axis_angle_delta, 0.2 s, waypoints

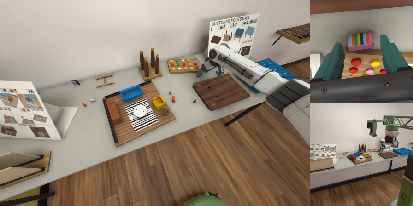R 943 -343 44, 35 4 -94, -12 99 -1, 61. Base. Head -20 57. Camera 508 171 560, 51 -18 -84, -34 -94 0

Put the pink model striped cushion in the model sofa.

position: 0.0 -0.1 -0.9; rotation: -0.28 -0.45 -0.85 0.1
